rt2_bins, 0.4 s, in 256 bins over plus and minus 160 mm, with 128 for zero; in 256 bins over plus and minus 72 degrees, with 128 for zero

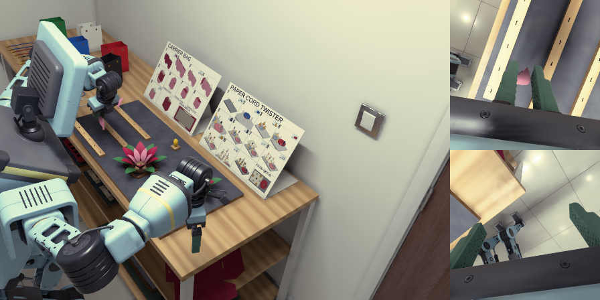R 420 -471 207, 0 0 -100, -35 -94 0, 110. L 440 269 149, -10 43 -90, 97 23 0, 19. Base. Camera 14 -1089 1062, 50 62 -61, 82 -57 9

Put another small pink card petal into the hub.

0 128 128 128 128 128 128 0 141 48 129 130 130 213 212 128 128 128
